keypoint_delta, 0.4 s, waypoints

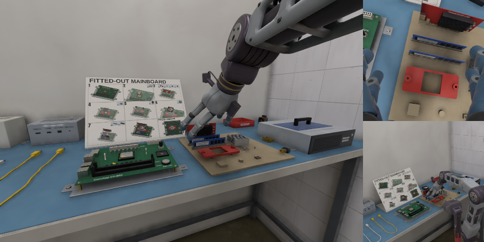R 80 109 438, -21 77 60, 86 -16 49, 126, tips 18 -76 145, 18 72 147, -18 73 146, -18 -72 147. Base. Head -19 12. Camera 214, 0 22 98, 100 0 0

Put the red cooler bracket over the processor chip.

R537545484479448554506492503t500498499i500506498m500506498r500494498 B500500500 E500500
